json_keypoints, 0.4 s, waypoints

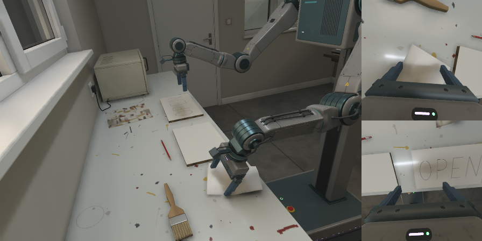R 725 -240 184, 0 0 -100, 0 -100 0, 110. L 744 336 32, 31 -27 -91, 6 -95 30, 100. Camera 949 892 565, -15 -88 -45, -97 22 -11
{"right": {"points": [724.6, -240.0, 304.2, 724.6, -175.1, 184.2, 724.6, -305.1, 184.3]}, "left": {"points": [706.9, 368.9, 141.6, 747.6, 279.3, 50.5, 740.3, 393.3, 14.0]}}

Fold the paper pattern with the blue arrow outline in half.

{"right": {"points": [725.1, -239.8, 303.7, 725.2, -174.9, 183.7, 725.2, -304.9, 183.8]}, "left": {"points": [708.8, 405.1, 137.5, 716.6, 297.2, 61.2, 741.6, 393.2, 9.8]}}
